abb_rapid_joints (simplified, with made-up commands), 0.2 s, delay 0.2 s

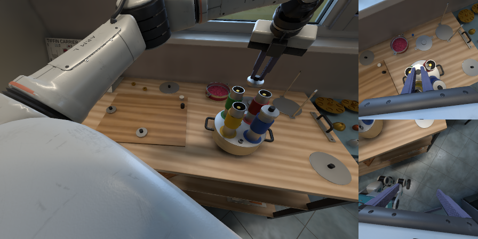R joints 18 108 8 132 -59 97 -138, 269 -349 305, 0 0 -100, 0 -100 0, 128. L joints 104 11 -87 64 -100 91 62, 635 74 309, 37 7 -93, 19 -98 0, 17. Torso joints 370. Base. Head 36 49. Camera 133 46 557, 53 39 -75, 59 -81 0
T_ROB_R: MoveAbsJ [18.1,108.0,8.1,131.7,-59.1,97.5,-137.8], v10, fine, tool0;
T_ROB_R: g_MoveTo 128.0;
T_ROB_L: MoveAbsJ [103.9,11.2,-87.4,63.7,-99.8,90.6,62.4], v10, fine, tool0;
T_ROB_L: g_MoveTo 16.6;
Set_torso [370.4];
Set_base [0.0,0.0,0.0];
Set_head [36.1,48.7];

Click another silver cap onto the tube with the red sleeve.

T_ROB_R: MoveAbsJ [18.3,107.9,8.0,131.6,-59.2,97.6,-137.9], v10, fine, tool0;
T_ROB_L: MoveAbsJ [103.3,7.4,-87.8,58.2,-100.2,89.6,60.9], v150, fine, tool0;
T_ROB_L: g_MoveTo 0.0;
Set_head [36.0,48.7];
